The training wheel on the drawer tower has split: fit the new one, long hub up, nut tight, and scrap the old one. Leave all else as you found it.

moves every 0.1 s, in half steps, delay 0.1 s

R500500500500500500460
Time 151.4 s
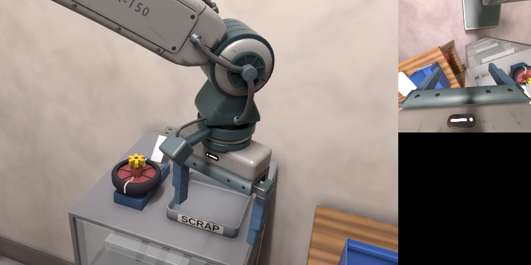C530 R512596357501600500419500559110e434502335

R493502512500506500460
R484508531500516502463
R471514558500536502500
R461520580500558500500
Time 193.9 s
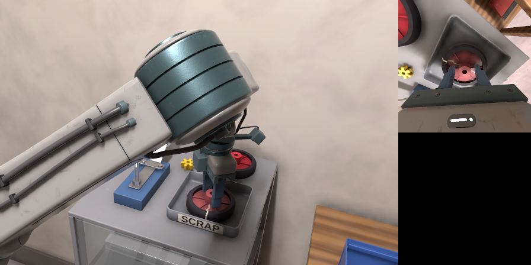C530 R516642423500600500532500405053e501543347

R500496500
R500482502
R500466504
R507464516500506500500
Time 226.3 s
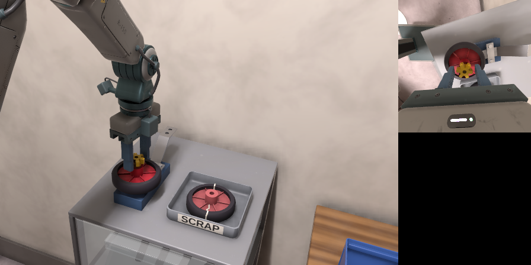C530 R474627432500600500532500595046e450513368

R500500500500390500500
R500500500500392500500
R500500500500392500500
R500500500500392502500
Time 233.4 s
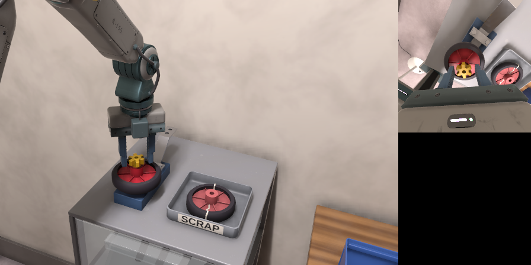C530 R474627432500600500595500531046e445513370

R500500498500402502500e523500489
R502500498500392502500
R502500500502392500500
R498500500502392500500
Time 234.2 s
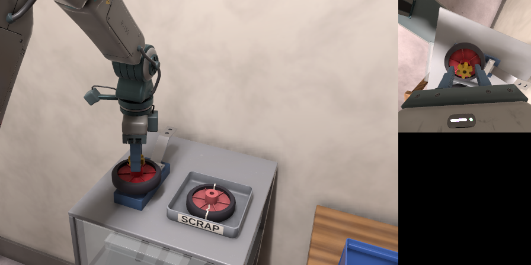C530 R474627432500600500483500598046e453513366

R500500500500392500500
R500500500500392500500
R498500498500392500500
R500500500500390502500
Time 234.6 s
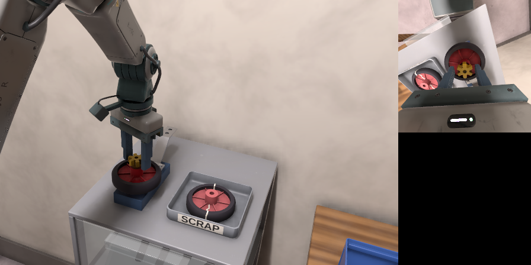C530 R474627432500600500417500556046e458514364

R500500500500390502500e535512486
R500500500500392500500
R500500500500392500500
R500500500500392500500
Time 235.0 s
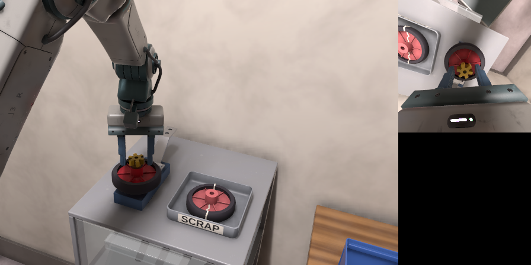C530 R474627432500600500402500479046e464516361

R502500500500392500500e541516484
R500500500500392502500
R500500500500392502500
R500500500502390500500
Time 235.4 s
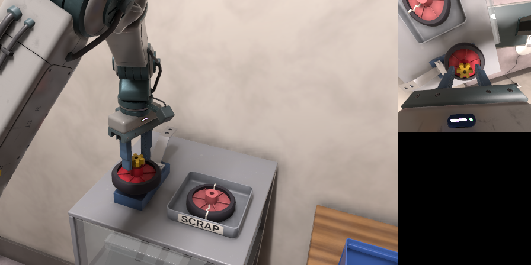C530 R474627432500600500448500415046e473520358

R500500498502390500500
R500500498500392500500
R500502500500392500500
R500500502500392500500e549538487
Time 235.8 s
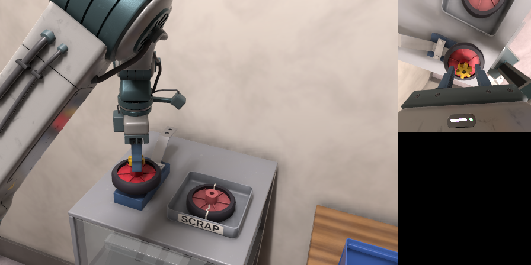C530 R474627431500600500525500403046e481524355

R500500500500416502500
R500500500500458502500
hold
hold
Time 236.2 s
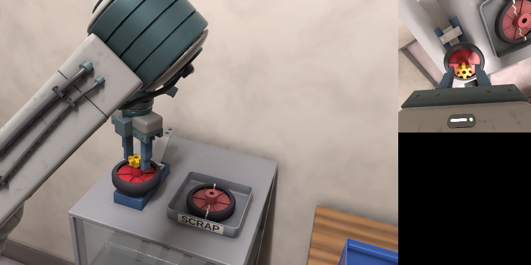C530 R474627431500600500575500434046e489531353

R500500500500500500460
R502500500500500500460
R500500500500500500462
hold
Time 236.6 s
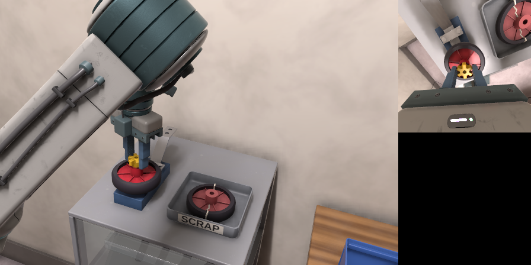C530 R474627432500600500575500434034e489531353

R500500500500524500500
R500500500500564500500
R500500500500592498500
R500500500500600498500
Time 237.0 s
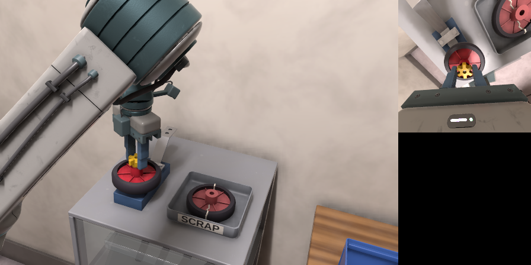C530 R474627432500600500559500420034e486528354

R500500500500602500500
R500500500498602498500
R500500500498602498500e463480514
R500500500498602500500
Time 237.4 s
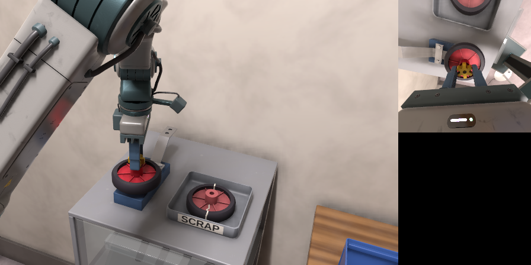C530 R474627432500600500479500402034e475521357

R500500500498602500500
R500500500498602498500
R500500500498602500500
R500500500498600500500
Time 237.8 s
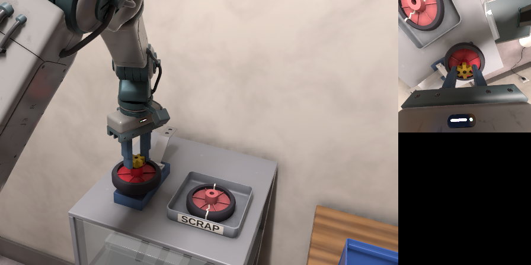C530 R474627431500600501424501436034e469518359

R500500500498600500500
R500500500498602500500
R500500500498602500500e481494513
R500500500498602502500
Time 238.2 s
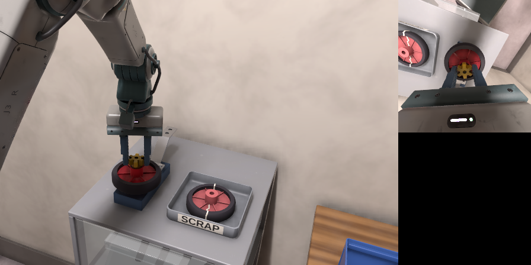C530 R474627432501600501400501505034e461515362

R500500500498602502500
R500500500498602500500
R500500500498602500500
R502500500498602502500
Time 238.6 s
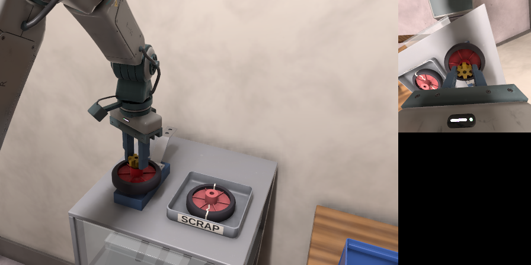C530 R474627432501600500438500578034e455513365

R502500500500594500500
R502500500500582500500
R502500500500566500500
R502500500500548500500
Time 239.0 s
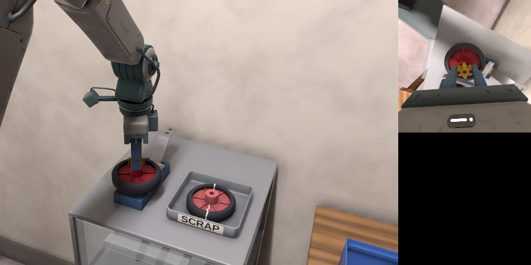C530 R474627432500600500492500600034e452513367

R502500500500532500500
R502500500500522500500
R502500500500516500500
R502500500500512500500
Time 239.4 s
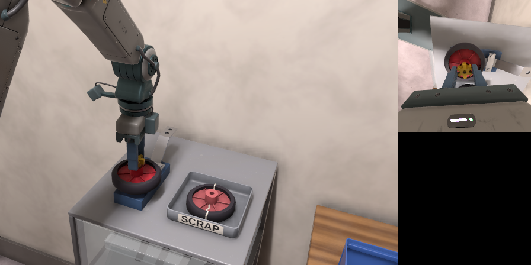C530 R474627432500600500518500598034e450513368

R502500500500508500500
R502500500500506500500
R502500500500506500500
R502500500500506500500
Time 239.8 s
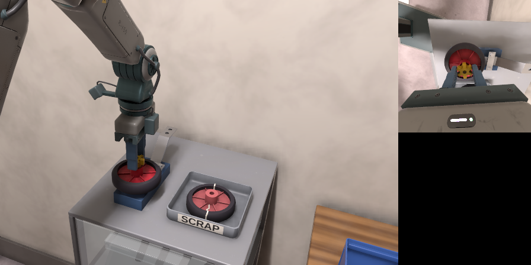C530 R474627432500600500524500597034e450513368

R500500500500500500500
R500500500500498500500
hold
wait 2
R500500500500500500518
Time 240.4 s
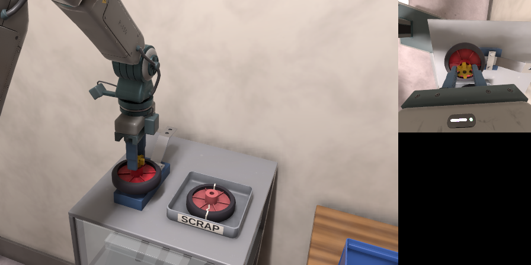C530 R474627432500600500524500597034e450513368

R500496500500500500540
R500476500500500500539
R500450500
R500420500
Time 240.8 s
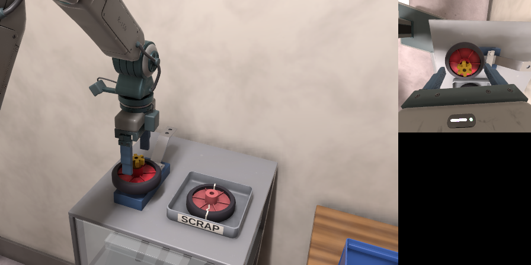C530 R474624432500600500524500597090e449512367

R500404500
R500414500
R500440500
R502470500
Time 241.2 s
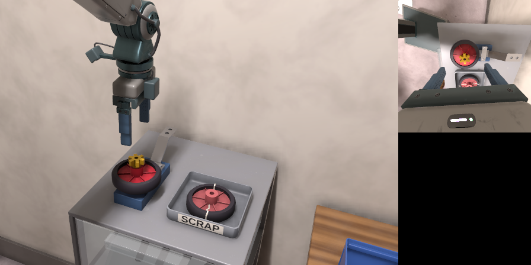C530 R474606431500600500524500597090e444508360

hold
R500500500
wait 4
R500502500
hold
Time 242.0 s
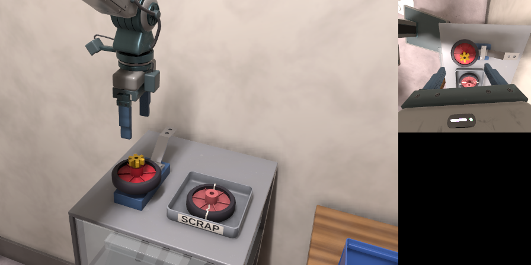C530 R474603432500600500524500597090e443508358

hold
hold
hold
hold
